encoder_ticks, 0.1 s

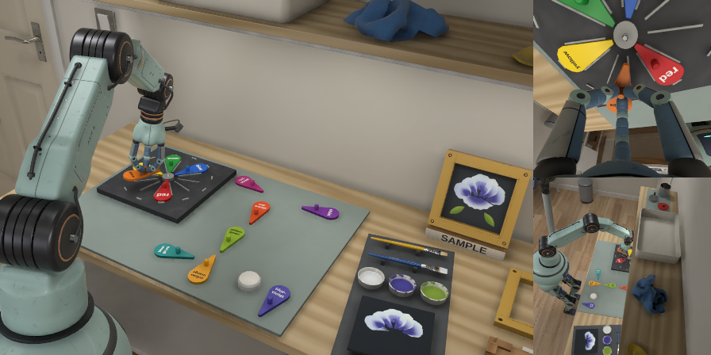R joints -21 46 75 9 57 158, 519 261 91, -13 14 -98, -79 -62 2, 7, tips 0 -13 146, 9 5 145, -10 6 145. Torso joints 282. Base. Camera -472 -698 912, 73 42 -54, 50 -86 1
1803,2576,2898,2155,2691,3844,7,0,-13,146,9,5,145,-10,6,145,282,0,0,2048

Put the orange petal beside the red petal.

1802,2589,2890,2161,2687,3843,0,0,-7,143,1,1,140,-2,1,140,282,0,0,2048
